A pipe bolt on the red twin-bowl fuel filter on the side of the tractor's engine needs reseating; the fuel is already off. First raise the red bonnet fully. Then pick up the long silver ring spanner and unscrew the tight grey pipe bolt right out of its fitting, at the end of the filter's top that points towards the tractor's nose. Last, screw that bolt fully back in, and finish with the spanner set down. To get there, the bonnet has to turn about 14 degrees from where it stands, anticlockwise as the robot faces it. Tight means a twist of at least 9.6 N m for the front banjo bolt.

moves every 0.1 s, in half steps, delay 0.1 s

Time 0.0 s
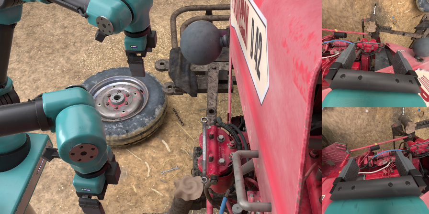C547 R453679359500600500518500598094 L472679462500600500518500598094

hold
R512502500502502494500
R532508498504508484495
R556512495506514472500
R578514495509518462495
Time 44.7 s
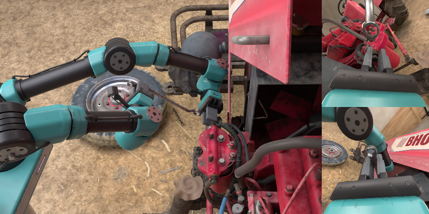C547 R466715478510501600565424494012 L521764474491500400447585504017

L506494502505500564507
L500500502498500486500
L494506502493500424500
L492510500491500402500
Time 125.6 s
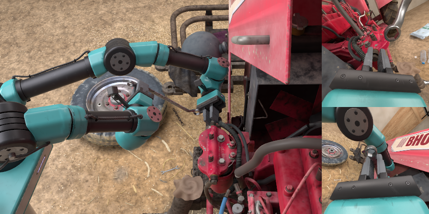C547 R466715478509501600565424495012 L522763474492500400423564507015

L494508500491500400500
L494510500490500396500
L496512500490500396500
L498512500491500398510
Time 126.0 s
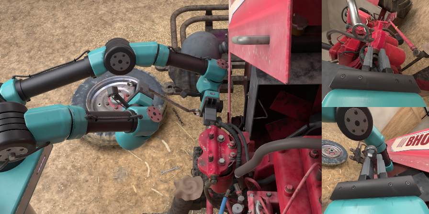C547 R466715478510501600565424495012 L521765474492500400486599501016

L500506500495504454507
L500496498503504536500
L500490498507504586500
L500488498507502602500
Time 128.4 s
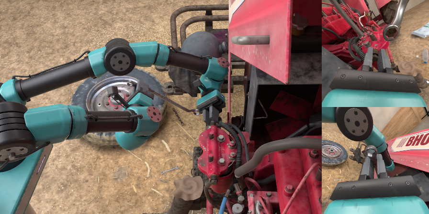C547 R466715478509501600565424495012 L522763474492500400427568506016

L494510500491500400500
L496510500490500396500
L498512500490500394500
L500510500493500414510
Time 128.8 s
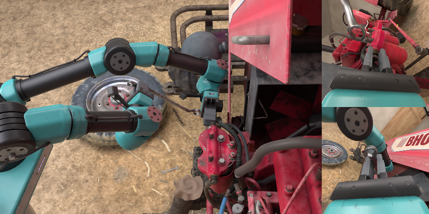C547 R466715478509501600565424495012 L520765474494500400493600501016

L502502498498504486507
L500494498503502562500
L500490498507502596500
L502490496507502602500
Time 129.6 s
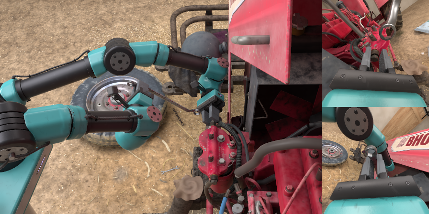C547 R466715478509501600565424495012 L522763474492500400424564507023

L494506500493500434500
L494510502491500404500
L496510502491500398500
L498512502490500396500
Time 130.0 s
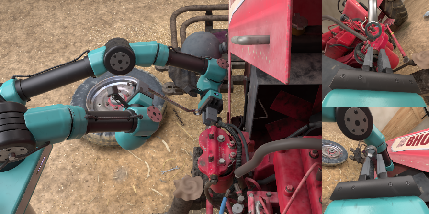C547 R466715478510501600565424495012 L521764474492500400460592503015

L500512500490500396500
L502510500495500424510
L504500498500504502507
R500498500 L502492498505502572500
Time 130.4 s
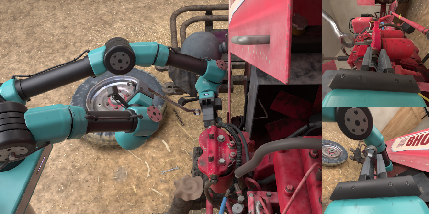C547 R466715478510501600565424495012 L520766474493501400517598499023

L500490496507500600500
R500500500 L502490496507500602500
L506488500507500602500
L508490500509500602500
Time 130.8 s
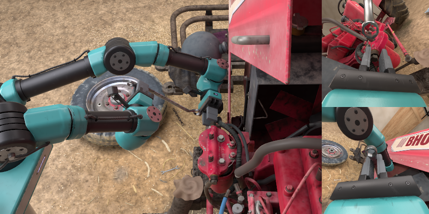C547 R466715478510501600565424494012 L521764474492500400448585504023

L504494500505500564477
L498502500498500486500
L494508502493500426500
L494510500491500402500
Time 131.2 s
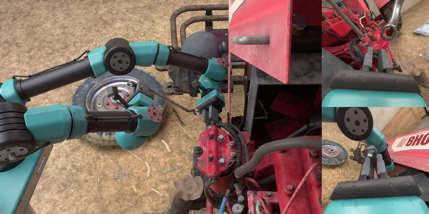C547 R466715478509501600565424495012 L521763474492500400432573506016

L496510500491500398500
L498512500490500396500
L500512500490500396500
L502508500495502438510
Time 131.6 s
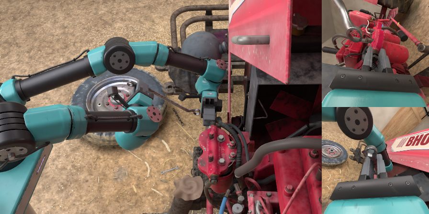C547 R466715478509501600565424495012 L520765474494500400500600500016

R500500500 L502498498502502520507
L502492496507502580500
L500488496507502600500
R500498500 L502488496508500604500
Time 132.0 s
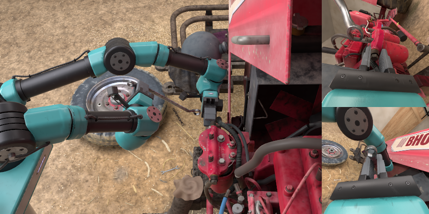C547 R466715478510501600565424494012 L521765474492501400481598502023

L506488500510500604500
L508492500509500602477
R500500500 L504496500503500548500
L498502500496500468500
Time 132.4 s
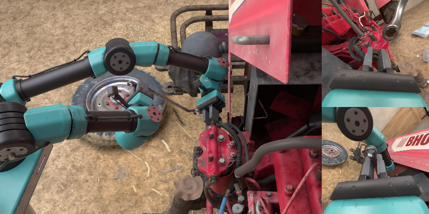C547 R466715478509501600565424495012 L522763474492501400420560507016

L494504502493500430500
L496504502495500452500
hold
hold
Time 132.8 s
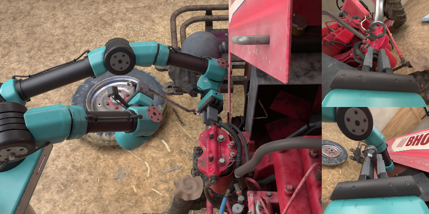C547 R466715478510501600565424495012 L521764474492500400445583505015

L498504500495500458500
L496508500493500414500
L498512502491500398500
L500512502491500398500
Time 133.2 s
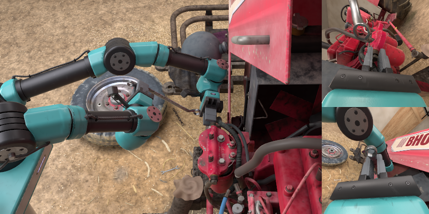C547 R466715478509501600565424495012 L520765474492500400483598501016

L502508500495504436510
R500500500 L502498498500504520507
L502492498507502582500
L500490496509500600500
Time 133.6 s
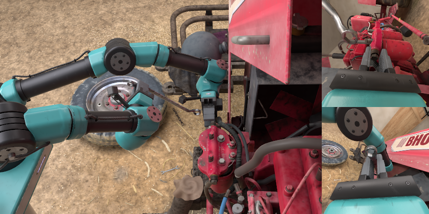C547 R466715478510501600565424494012 L521765474492500400499600500023

L502488496509500602500
L506488500507500602500
R500500498 L508492500507500600477
L504496500505500550500
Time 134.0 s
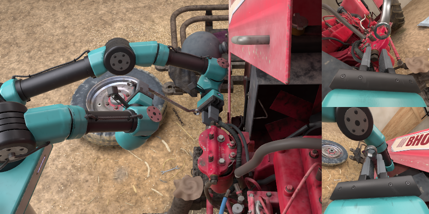C547 R466715478510501600565424495012 L521763474492500400430571506019

L498502500498500470500
L494506500493500418500
L494510500491500400500
R500498502 L496512500491500398500
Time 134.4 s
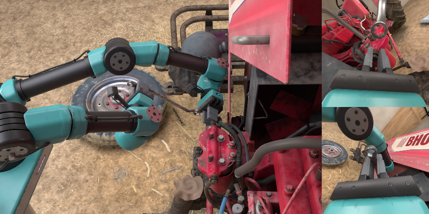C547 R466715478509501600565424495012 L521764474492500400450586504015

L498512500490500396500
R500500500 L500512500491500398510
L502506498495504452507
R500500500 L500496498503504536500
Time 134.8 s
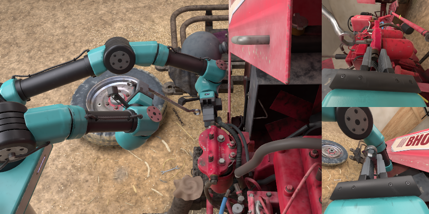C547 R466715478510501600565424495012 L521766474494500400518598499024

L498490498507504588500
L500488496507502600500
L504488496507500602500
L506488500507500602500
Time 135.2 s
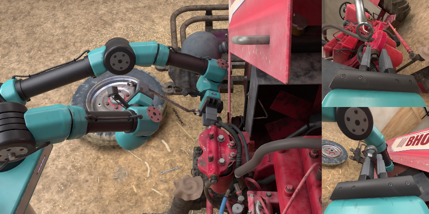C547 R466715478510501600565424494012 L521764474492501400458591504023

L508492502507500596477
R500498498 L502498500503500536500
L496504500495500456500
L494508500493500410500
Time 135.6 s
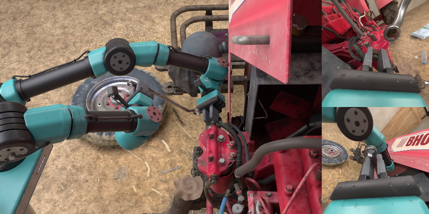C547 R466715478509501600565424495012 L522763474492500400425566506016

L494510500491500398500
R500500500 L496512500491500398500
L498512500490500396500
L500512500493500404510
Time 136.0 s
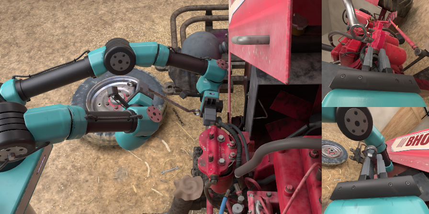C547 R466715478510501600565424495012 L520765474493500400489599500016

L502504498498506468507
R500500500 L500494498503504550500
L500490498505504592500
L500488496507502602500
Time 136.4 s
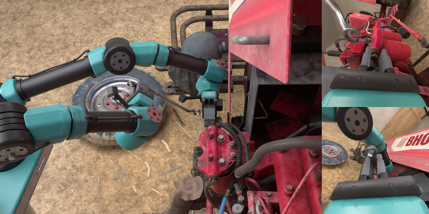C547 R466715478510501600565424494012 L521765474493500400491600501023

R500498500 L504488498507500602500
L506488500509500602500
L506494500507500590477
L502498500500500520500
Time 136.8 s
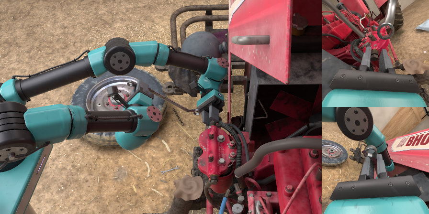C547 R466715478509501600565424495012 L522763474492501400426566506019

L496504500495500444500
L494508500493500406500
L494510500491500398500
L496512500490500396500
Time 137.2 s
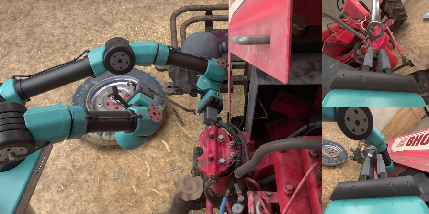C547 R466715478510501600565424495012 L521764474492500400456590504015

R500500500 L498512500490500394500
L500510500493500414510
L504502500498506484507
R500500500 L502492498505504562500
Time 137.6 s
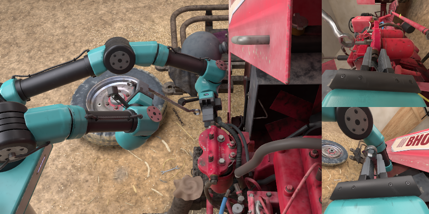C547 R466715478509501600565424495012 L520766474493500400519598499023

L500490496507502596500
R500498500 L500490496508502604500
L504490500507500602500
L508490500509500602500
